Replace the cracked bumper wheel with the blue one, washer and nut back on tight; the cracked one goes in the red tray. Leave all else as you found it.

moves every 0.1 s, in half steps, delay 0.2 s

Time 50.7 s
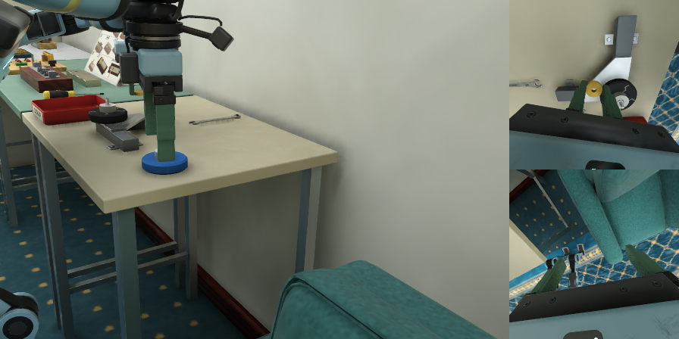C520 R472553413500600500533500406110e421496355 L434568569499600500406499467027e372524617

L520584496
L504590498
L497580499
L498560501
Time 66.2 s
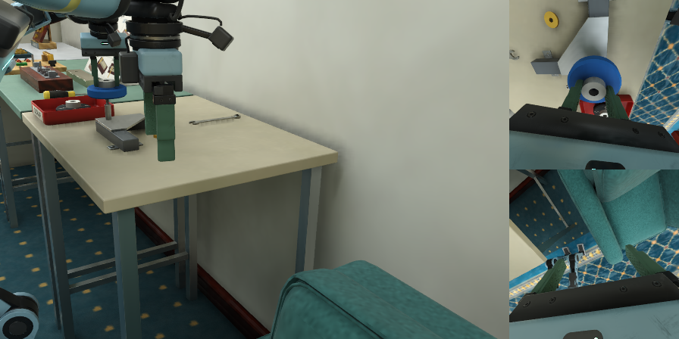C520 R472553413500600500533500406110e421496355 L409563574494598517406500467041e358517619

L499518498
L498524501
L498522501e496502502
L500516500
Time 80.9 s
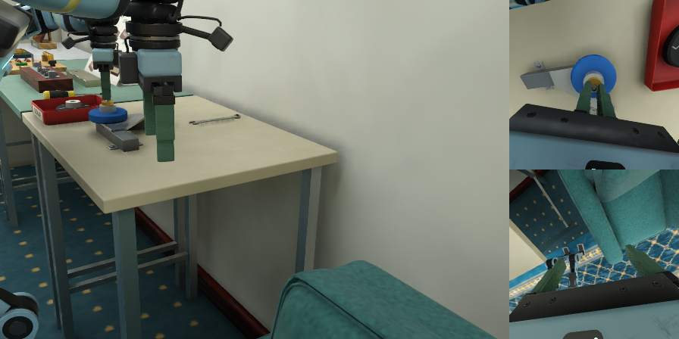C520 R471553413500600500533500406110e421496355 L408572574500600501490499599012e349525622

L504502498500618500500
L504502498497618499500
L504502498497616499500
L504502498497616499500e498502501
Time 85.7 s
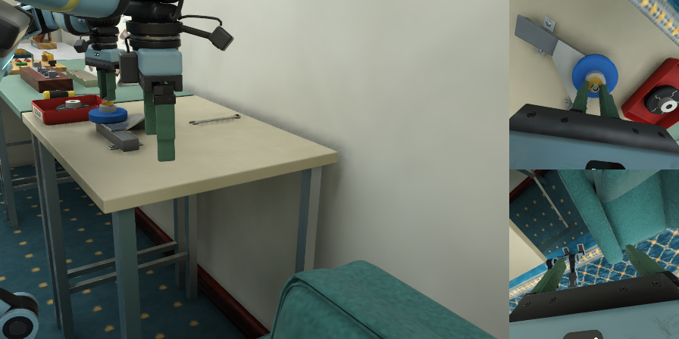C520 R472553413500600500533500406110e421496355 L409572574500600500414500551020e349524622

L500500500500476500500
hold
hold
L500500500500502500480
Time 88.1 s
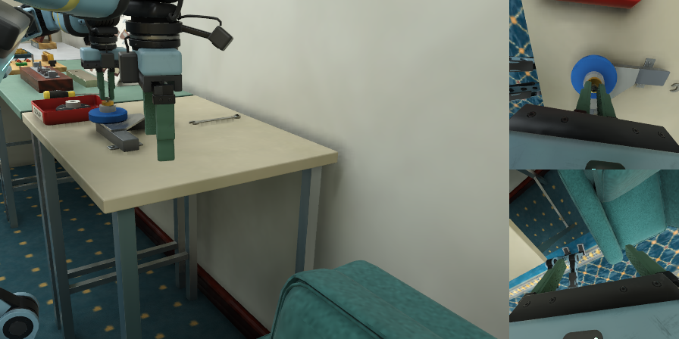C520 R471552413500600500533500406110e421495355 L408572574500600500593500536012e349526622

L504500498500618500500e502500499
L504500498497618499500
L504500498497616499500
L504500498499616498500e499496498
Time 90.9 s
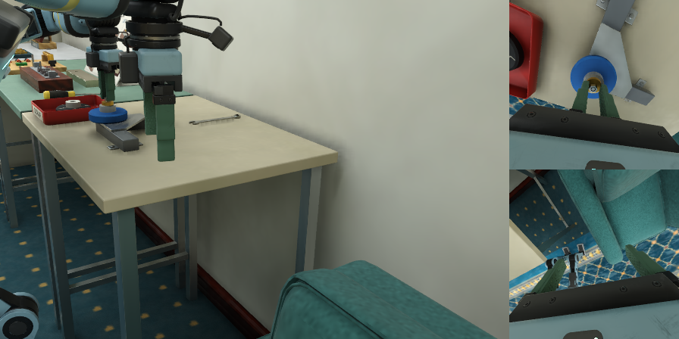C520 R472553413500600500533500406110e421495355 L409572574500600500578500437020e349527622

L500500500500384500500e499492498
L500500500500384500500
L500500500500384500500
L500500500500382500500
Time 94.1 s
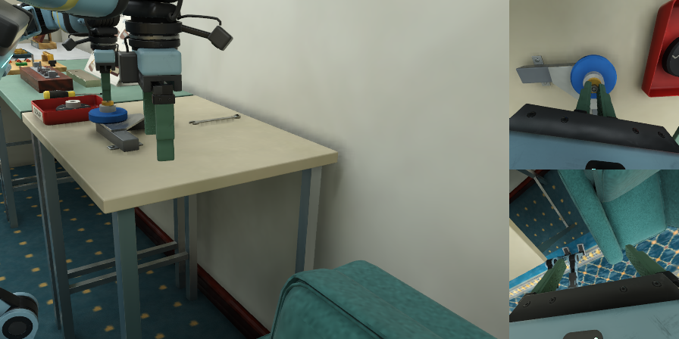C520 R471553413500600500533500406110e421495355 L408572574499600500479499598012e349525622

L506500499499616498500e500498500
L506500498497616499500
L506500498497618499500
L506500498497618499500
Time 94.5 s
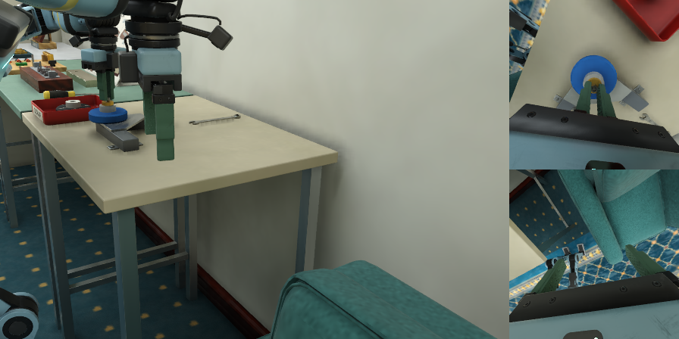C520 R471552413500600500533500406110e421495355 L408572574499600501569500572012e349525622

L506500498497616499500
L506500498497618499500e496500502
L504500498497618499500
L504500498497618499500
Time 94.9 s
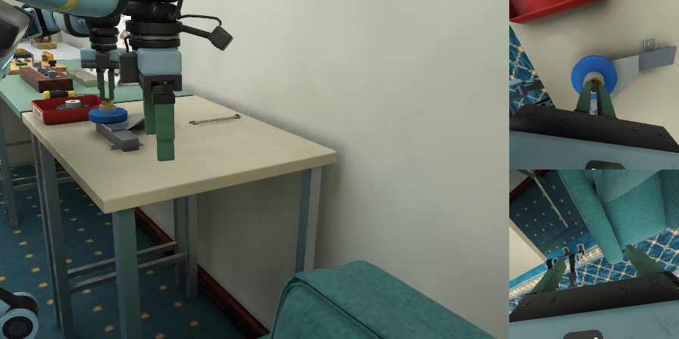C520 R471553413500600500533500406110e421495355 L408572574499600501600501505012e350527622

L504500498497616499500e499498498
L504500498497618499500
L504500498499618498500
L504500498499618498500
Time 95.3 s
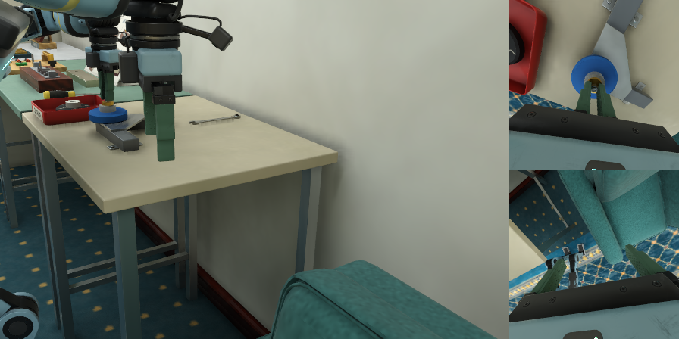C520 R471553413500600500533500406110e421496355 L409572574499600500567501426012e349527622

L502500499497616499500
L502500499498616501500e500500500
L502500499500610500500
L503500501500568500500
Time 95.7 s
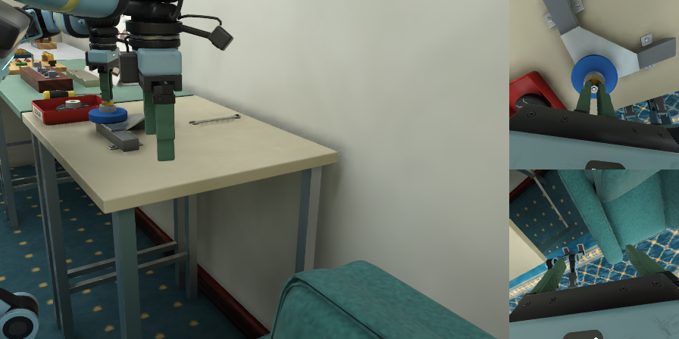C520 R471553413500600500533500406110e421496355 L409573574500600500486500401012e349528622

hold
L503500501499504498500
hold
hold
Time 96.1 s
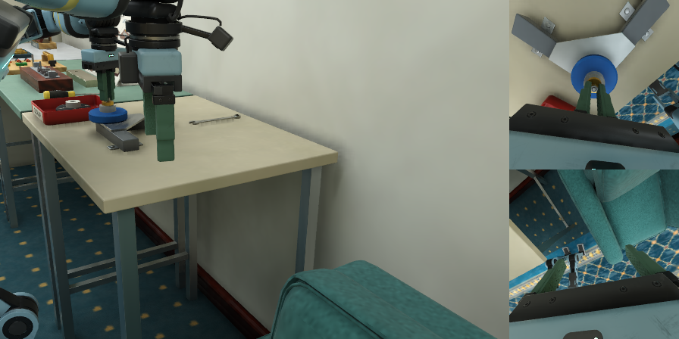C520 R471553413500600500533500406110e421495355 L409573574499600500448500415012e350528622

L503500501500498500510
L503500501500498500508
hold
hold
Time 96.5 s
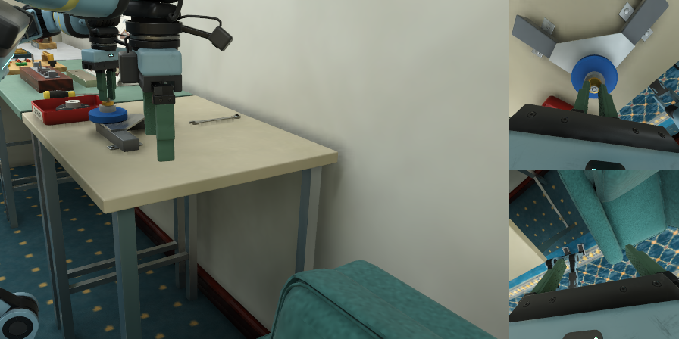C520 R471553413500600500533500406110e421495355 L409573574500600500447500415022e350528622

L499500498500492500500
L500500500500452500500
L500500500500408500500e497492497
L500500500502388499500
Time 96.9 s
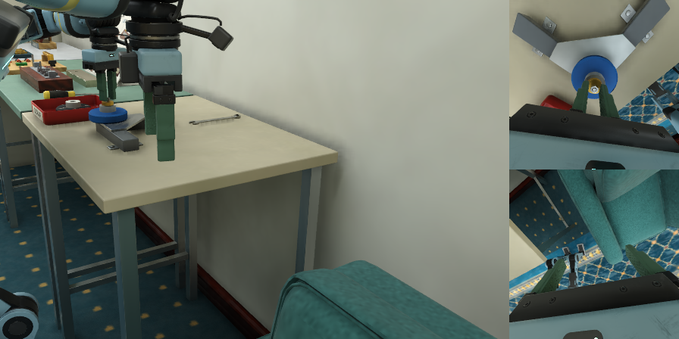C520 R471553413500600500533500406110e421495355 L409573574500600500453500411020e350528622

L500500500502386499500
L500500500500384500500
L500500500500384500500
L500500500500384500500e497494499
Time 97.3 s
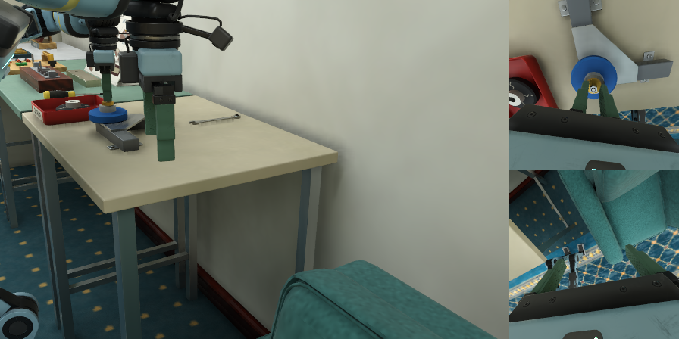C520 R472553413500600500533500406110e421495355 L409573574500600500534500406020e349527622

L500500500500386500500
L500500500500386500500
L500500500502384499500
L500500500502384499500e499494498
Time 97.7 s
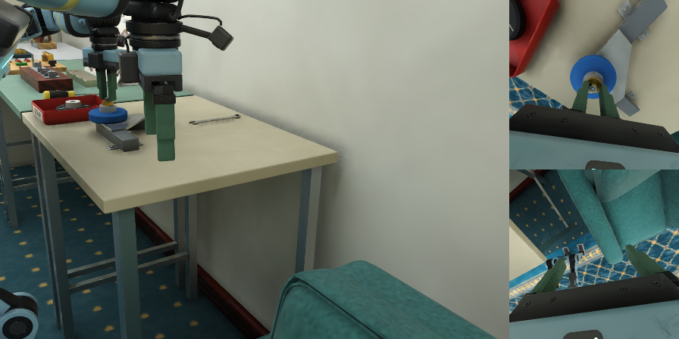C520 R472553413500600500533500406110e421495355 L409573574500600500594500466020e349527622

L499500498500386500500
L500498500500384500500
L500500500500384500500e501494497
L500502500500384500500
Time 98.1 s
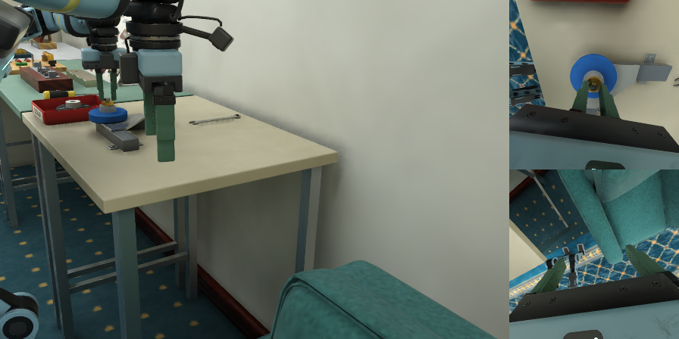C520 R471553413500600500533500406110e421496355 L409572574500600500587500550020e349526622

L500500500502384499500
L500500500502386499500
L500500500500386500500e501494497
L500500500500386500500
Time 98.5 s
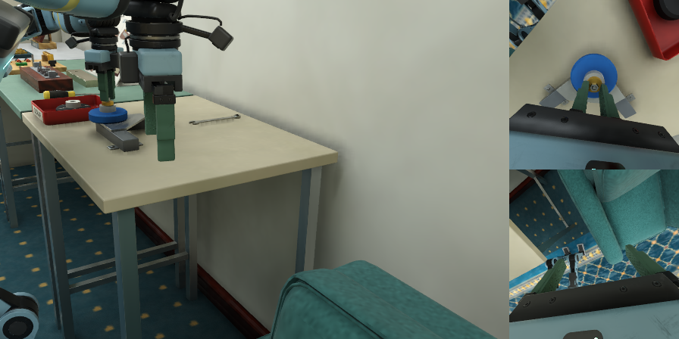C520 R472553413500600500533500406110e421496355 L409573574500600500517500599020e349526622

L502500499500386500500
L500500500500384500500
L500500500502382499500e499490498
L500500500502384499500
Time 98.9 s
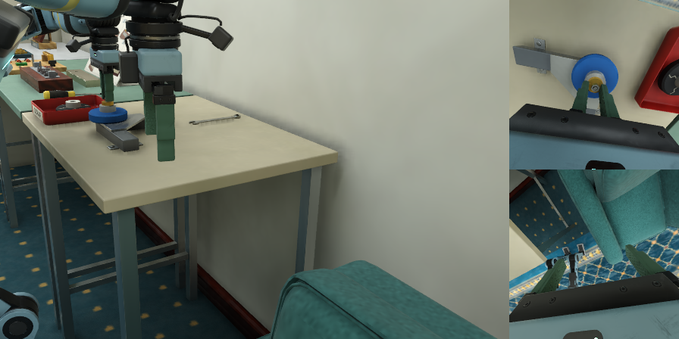C520 R472553413500600500533500406110e421496355 L409573574500600500436500577020e349525622

L500498500500392500500
L500500500500434500500
L500500500501476502500
hold
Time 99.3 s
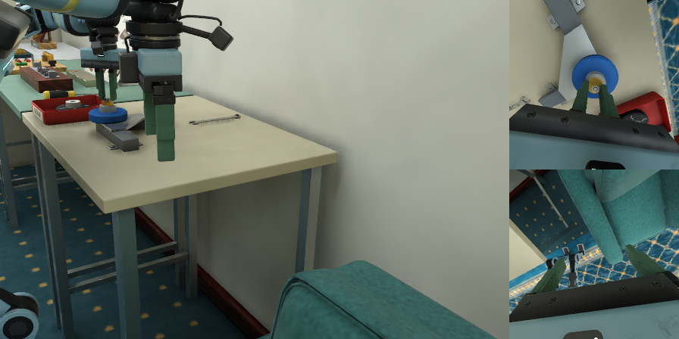C520 R472553413500600500533500406110e421496355 L409572574500600500400500507020e349524622

L500500500
L500500500500502500480
hold
L503500501499500498500
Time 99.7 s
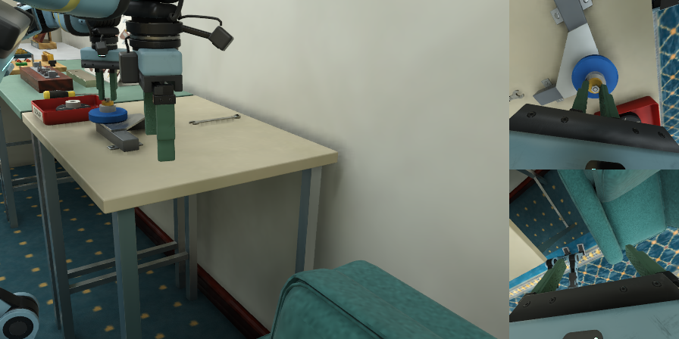C520 R472553413500600500533500406110e421496355 L409572574500600500400500503020e349524622

L504500500
L504500500499508498500
L504500500499548498500
L504500500499592498500
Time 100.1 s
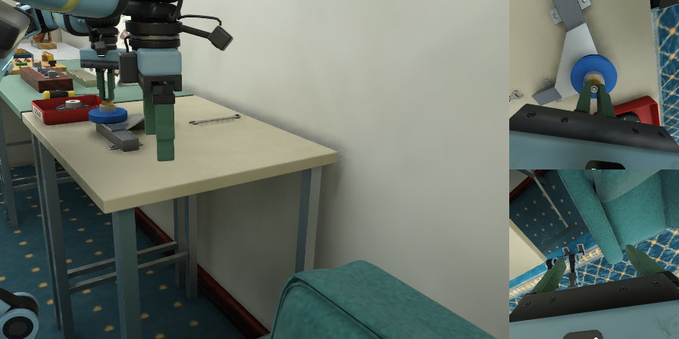C520 R471553413500600500533500406110e421496355 L408572574499600500400499503012e349524622

L504500500499612498500e498500501
L504500500499616498500
L504500500499618498500
L506500499497616499500e500500500
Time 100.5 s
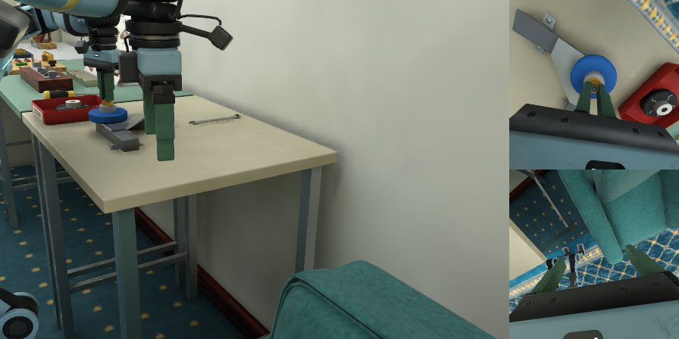C520 R471552413500600500533500406110e421496355 L408573574499600500424499565012e349525622

L506500499497616499500
L506500499499618498500
L506500499499618498500
L506500498497618499500e502502499
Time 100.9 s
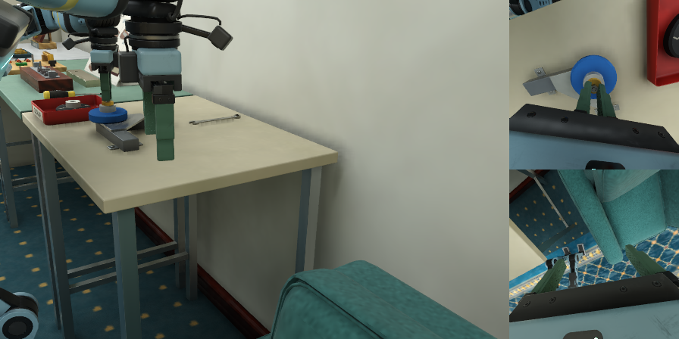C520 R471552413500600500533500406110e421495355 L408573574499600500500500600012e349525622

L506500498497618499500
L506500498497618499500
L506500498497618499500e498500501
L506500498497618499500
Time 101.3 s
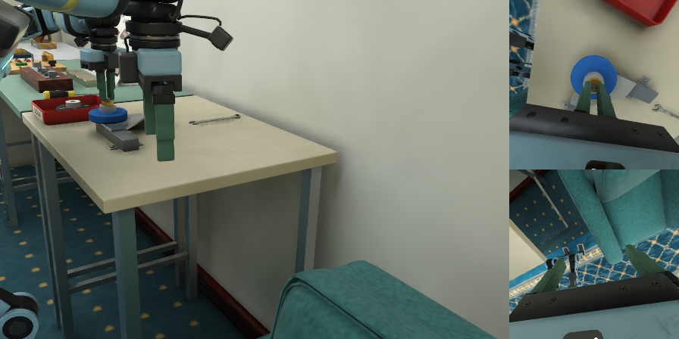C520 R471553413500600500533500406110e421496355 L408573574499600501577500564012e349526622

L506500498497618499500
L504500498497616499500
L504500498497618499500e499500498
L504500498497616499500
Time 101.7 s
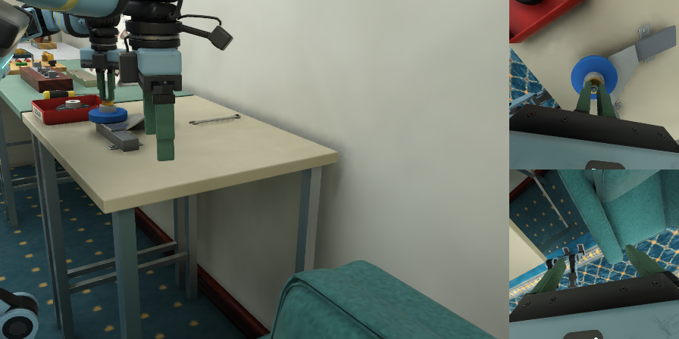C520 R471553413500600500533500406110e421495355 L408573574499600501598501482012e350527622

L504500498497618499500
L504500498497618499500e499498498
L502500499500618500500
L502500499499616498500
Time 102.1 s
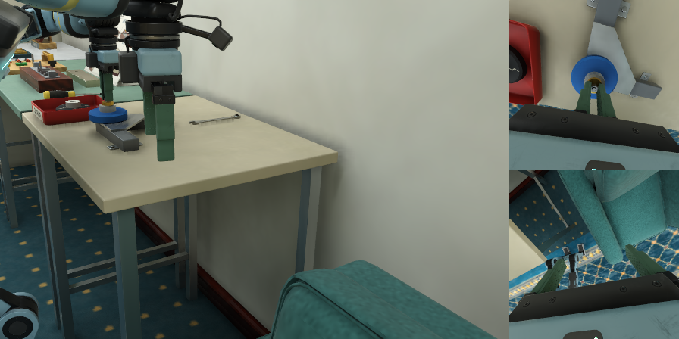C520 R471553413500600500533500406110e421495355 L409573574500600500540500408012e349527622

L502500499499618498500
L502500499500608500500
L502500499500568500500
L503500501500524500500
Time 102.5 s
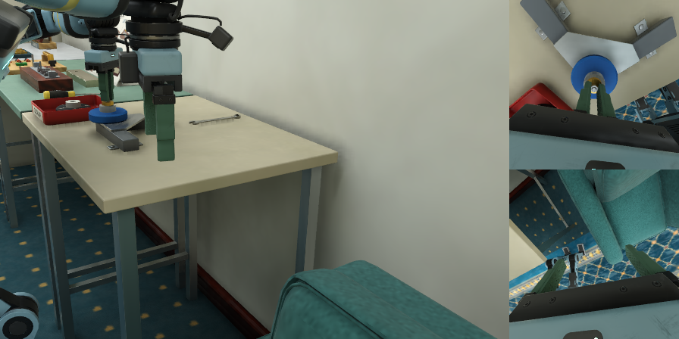C520 R471553413500600500533500406110e421496355 L409573574500600500466500406012e349528622

hold
hold
L503500501500500500510
L503500501500500500508
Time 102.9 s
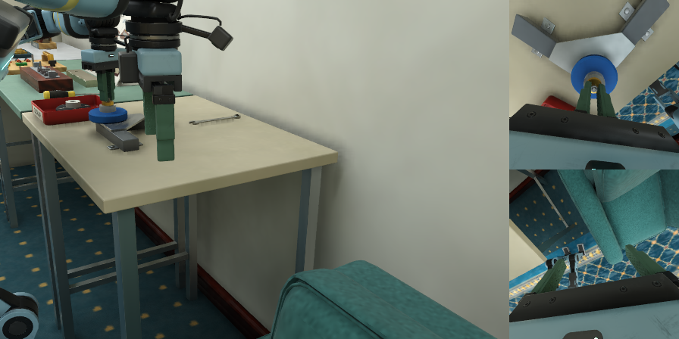C520 R471553413500600500533500406110e421495355 L409573574500600500447500415012e350529622

hold
hold
L499500498500490500500e498492496
L500500500500450500500e499490498
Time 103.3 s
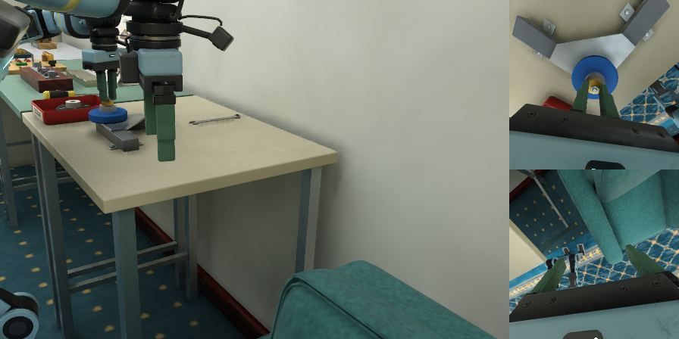C520 R472553413500600500533500406110e421495355 L409573574500600500447500415020e350529622

L500500500500408500500
L500500500500388500500
L500500500502384499500
L500500500502384499500e499492498
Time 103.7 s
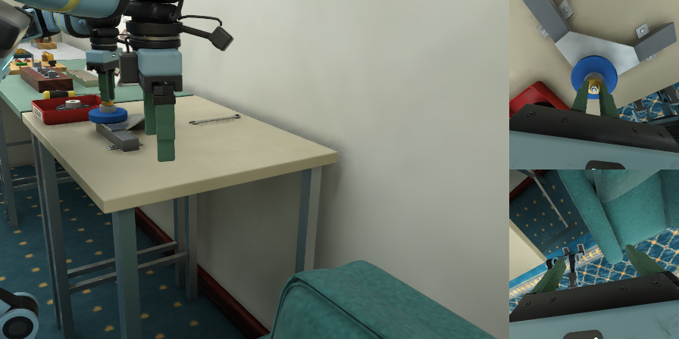C520 R472553413500600500533500406110e421496355 L409573574500600500491500400020e349527622

L500500500500384500500
L500500500500384500500
L500502500500384500500
L500500500500384500500
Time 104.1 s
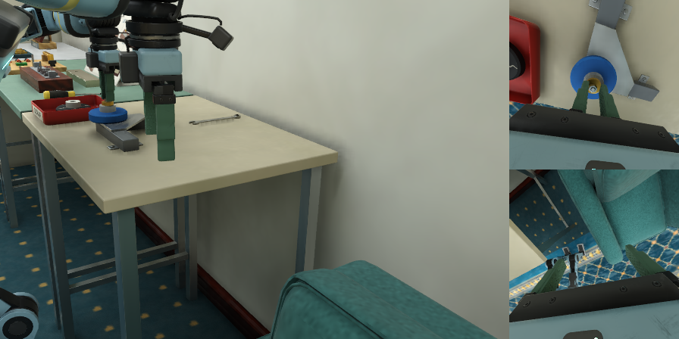C520 R472553413500600500533500406110e421495355 L409573574500600500571500429020e349527622

L500500500500384500500e496494500
L500500500502384499500
L500500500502386499500
L499500498500386500500
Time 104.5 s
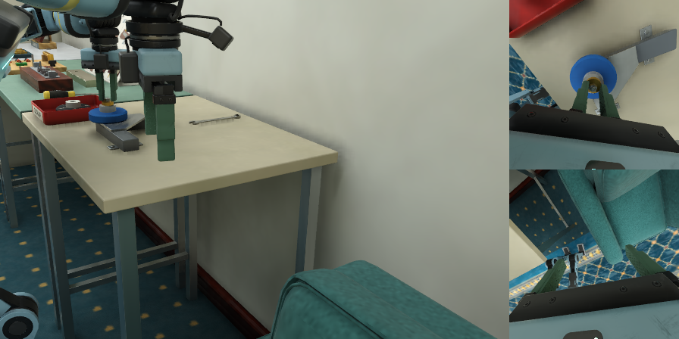C520 R472552413500600500533500406110e421495355 L409573574500600500600500509020e349527622

L500500500500384500500e497494499
L500500500500384500500
L500498500502384499500
L500500500502386499500
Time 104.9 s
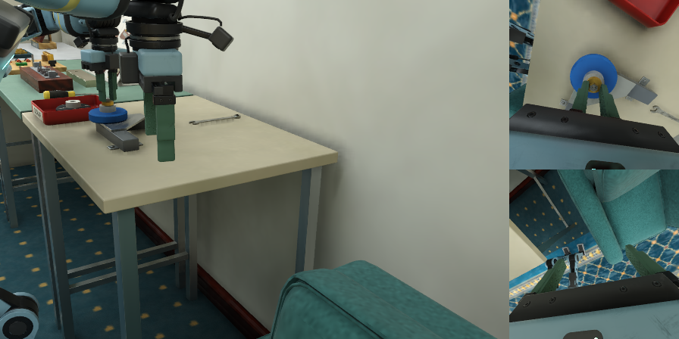C520 R472553413500600500533500406110e421496355 L409573574500600500557500582020e349526622

L500500500500384500500e501494497
L500500500500384500500
L502500499500384500500
L500502500500384500500e501494497
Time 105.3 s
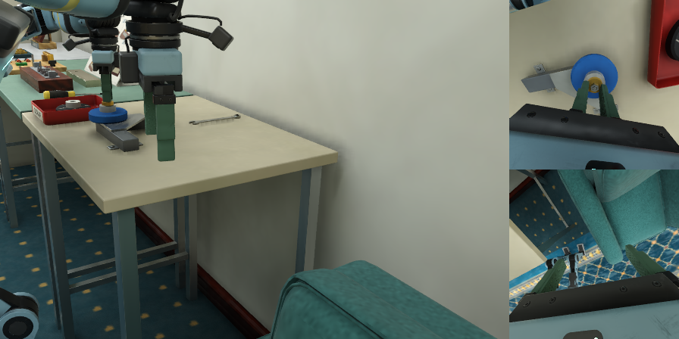C520 R472553413500600500533500406110e421496355 L409573574500600500474500597020e349526622

L500500500500384500500
L500498500502384499500
L500500500501392502500
L500500500501432502500
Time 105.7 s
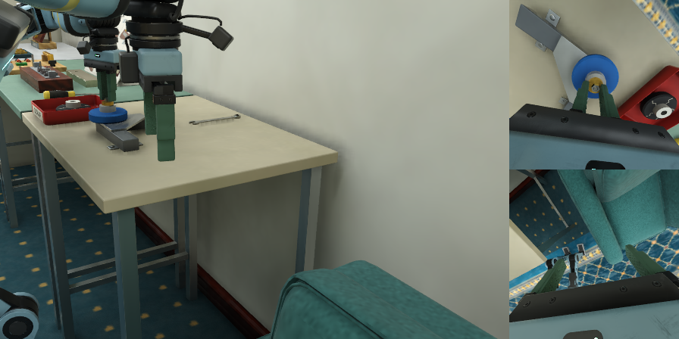C520 R472553413500600500533500406110e421496355 L409573574500600500409501542020e349525622

L500500500
hold
hold
L500500500500500500480
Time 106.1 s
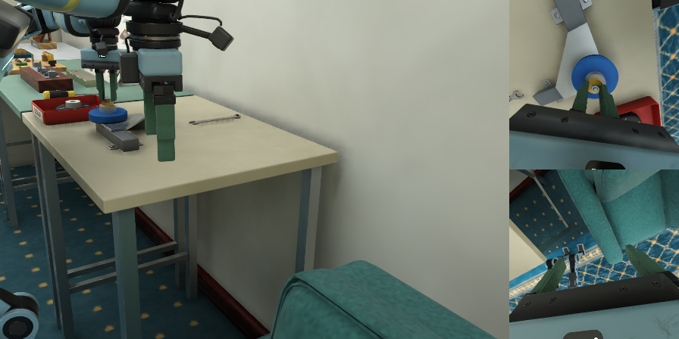C520 R472553413500600500533500406110e421496355 L409573574500600500400500503020e349525622

hold
hold
hold
L504500500499526498500
L504500500499572498500e496498502
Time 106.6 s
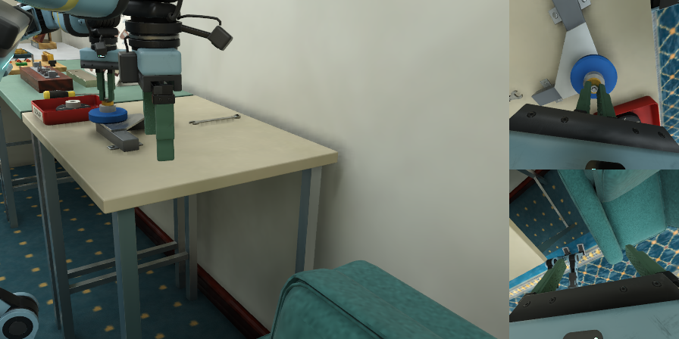C520 R471552413500600500533500406110e421496355 L408573574499600500400499503012e349525622

Re502504499 L504500500499606498500
L504500500499616498500e498502501
L504500500497616499500
L506500499497618499500
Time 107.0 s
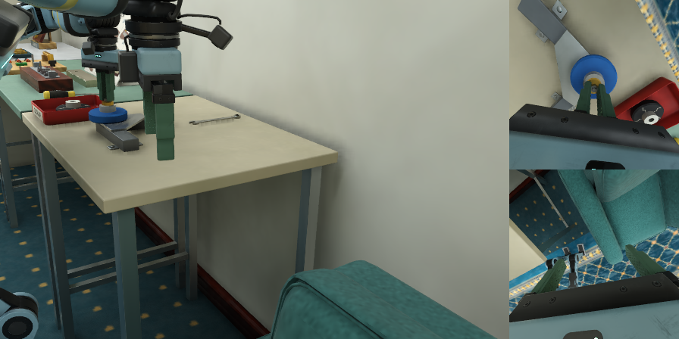C520 R471552413500600500533500406110e421496355 L408573574499600500412499547012e349525622

L506500499499618498500e500498500
L506500499499616498500
L506500499499616498500
L506500499497616499500
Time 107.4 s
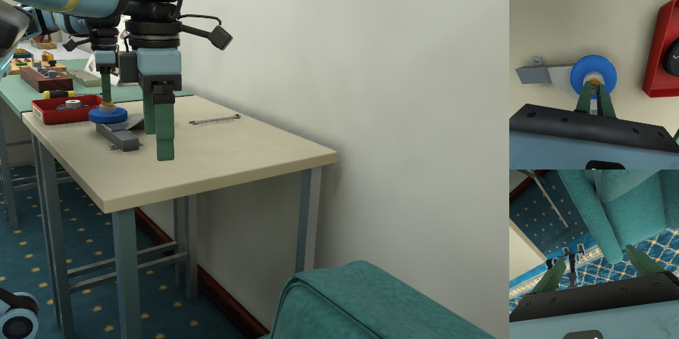C520 R471552413500600500533500406110e421496355 L408573574499600500479499598012e349525622

L506500498497618499500e498500501
L506500498497618499500
L506500498497618499500
L506500498497616499500
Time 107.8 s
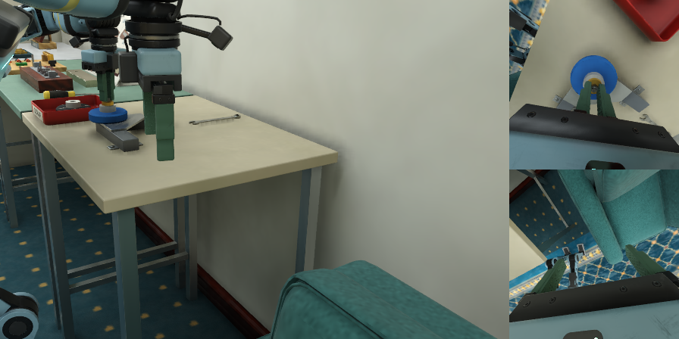C520 R471552413500600500533500406110e421496355 L408573574499600501561500579012e349526622

L506500498497618499500e498502501
L504500498497618499500
L504500498497616499500
L504500498497618499500e496498500
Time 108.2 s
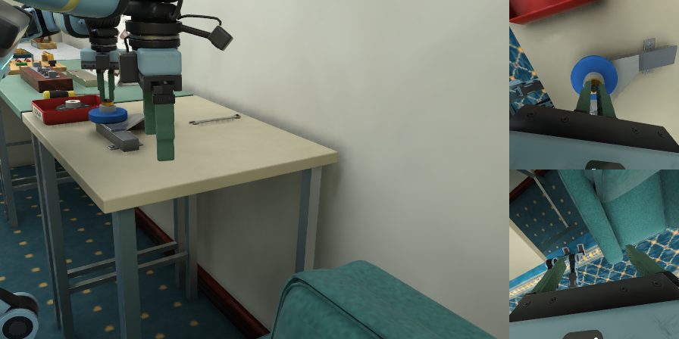C520 R471553413500600500533500406110e421496355 L408573574499600501600501504012e350527622

L504500498497618499500
L504500498498618501500
L504500498498616501500
L504500498497618499500e501500497
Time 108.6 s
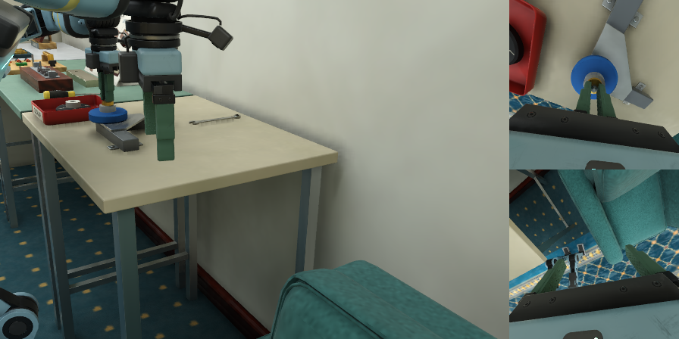C520 R471552413500600500533500406110e421496355 L408573574500600500567500426012e349527622

L502500499499618498500
L502500499499616498500
L503500501500590500500
L503500501500544500500
